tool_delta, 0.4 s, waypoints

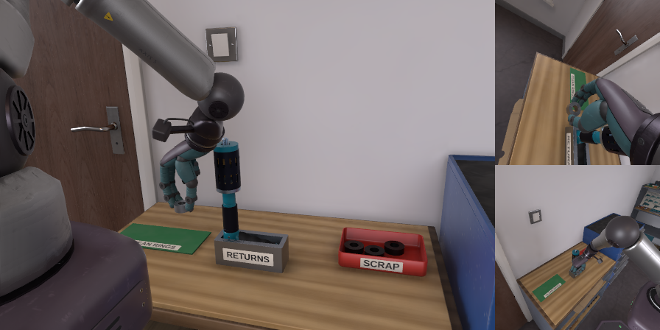R -140 288 705, 0 100 1, -74 0 68, 24, tips 16 26 124, 24 66 126, 6 64 125, -10 43 56, -22 42 51. Base. Camera 466, -1 30 95, 100 5 0

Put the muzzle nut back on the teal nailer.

R463493395501501440485t501514497i499492498m500494498r500500500l501499500 B499500500
